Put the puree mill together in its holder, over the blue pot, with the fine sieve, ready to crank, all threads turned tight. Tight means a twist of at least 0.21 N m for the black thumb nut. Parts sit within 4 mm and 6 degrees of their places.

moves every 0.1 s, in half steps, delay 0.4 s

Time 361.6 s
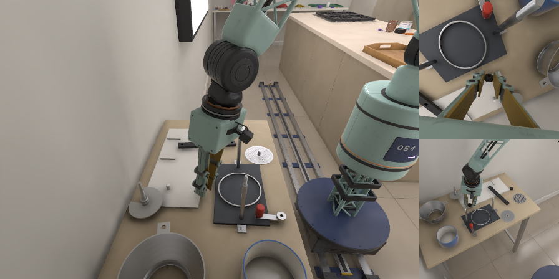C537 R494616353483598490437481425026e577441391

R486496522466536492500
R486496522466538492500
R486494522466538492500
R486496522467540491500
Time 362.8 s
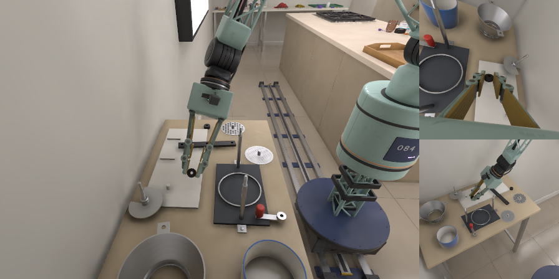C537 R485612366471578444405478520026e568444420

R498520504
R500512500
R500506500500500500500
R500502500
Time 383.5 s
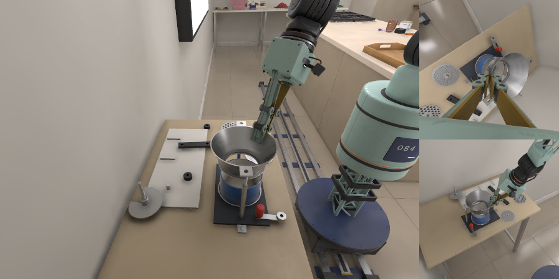C537 R534589371466588466439452436003e612408414

R501520502
R498522501
R500522500
R500516500
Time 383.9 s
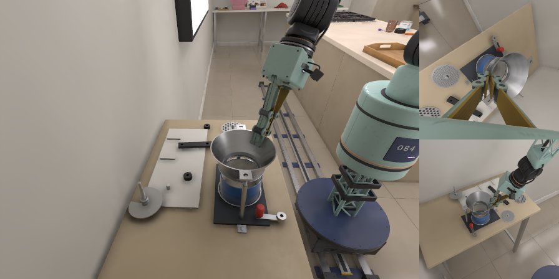C537 R534591371466588466440452436003e610409413

R500510500
hold
hold
hold
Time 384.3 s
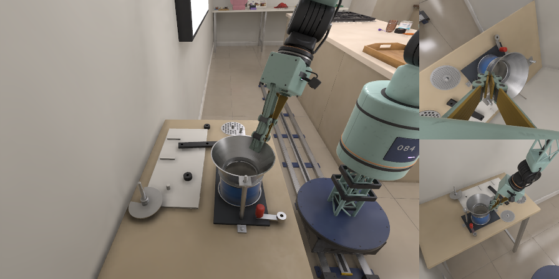C537 R534597371466588466440452436003e605413412

R500500500500500500517
hold
hold
hold
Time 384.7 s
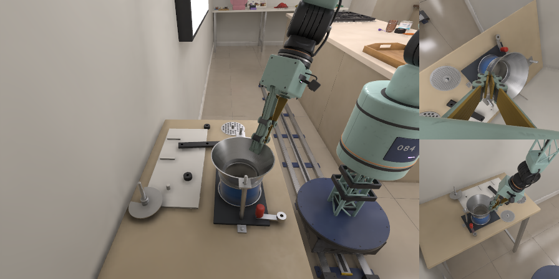C537 R534598371466588466439452436003e604413411

R500498500
R503490505
R508476509500500500511
R517456518499502498500
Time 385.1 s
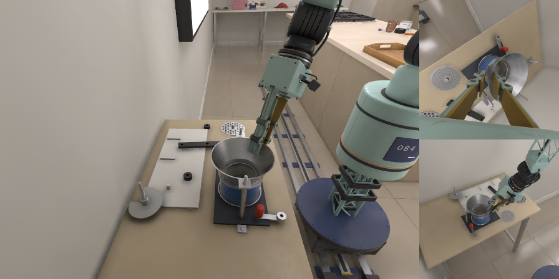C537 R534598371466588466439452436023e604413411

R523448528497508495500
R526470545488526486500
R526500560481544474500
R523522571474554469500
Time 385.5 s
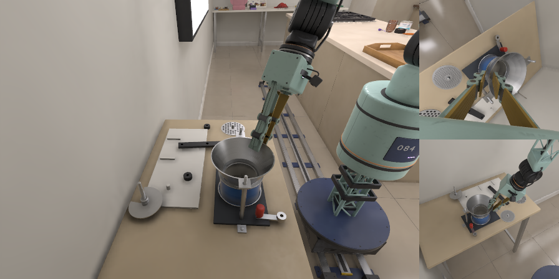C537 R536592373466588466439452437034e610410414

R527534576475558466500
R523546574475560466500
R521554568475562466500
R519564557475560466500
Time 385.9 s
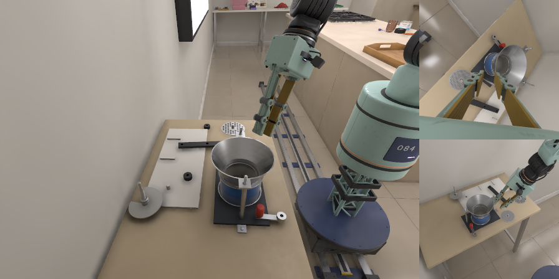C537 R540589384469588465421455459034e615406421

R512572543476558468500
R504566524481550472500
R501552509486536478500
R501534502491524487500
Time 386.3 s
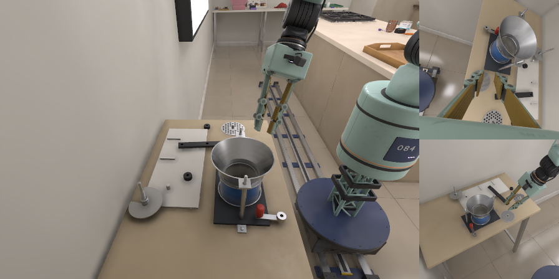C537 R545599399473587459404475509034e605411432

R498520501496514493500
R502508499501506497500
R500502500502502499500
R500502500
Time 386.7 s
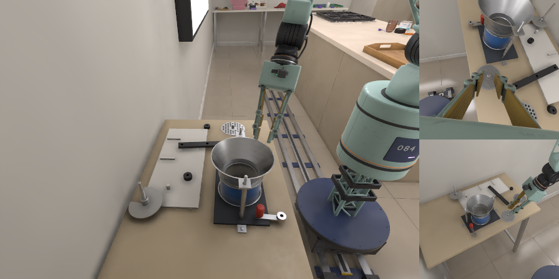C537 R546612404476586455410497543034e589422440

R500502500500500500500
R500500500
hold
hold
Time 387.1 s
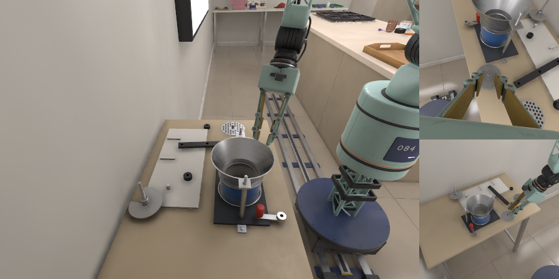C537 R546614404476586455412500547034e586425441

R498506497
R494516492
R491528487
R489538483
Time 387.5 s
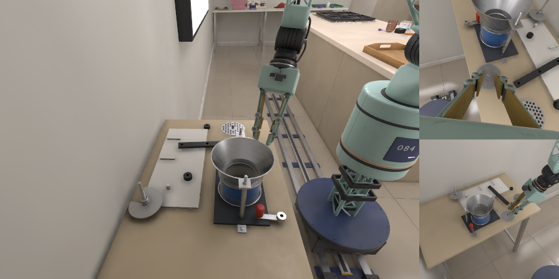C537 R546614404476586455412500547034e586425441

R489534483
R494524487
R497510492
R499504498
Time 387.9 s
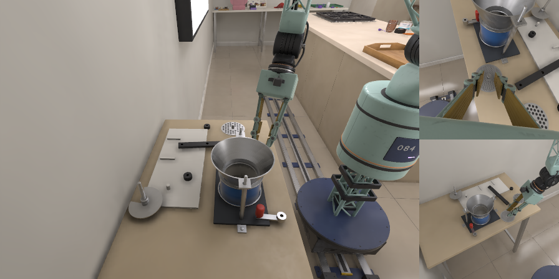C537 R545620401476586455412500547034e580430439

hold
R500500500500500500466
hold
hold
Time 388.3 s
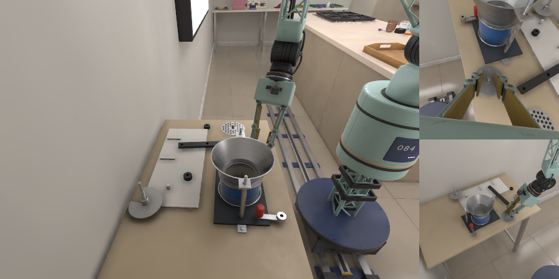C537 R543623399476586455412500547034e577433437

hold
hold
hold
hold
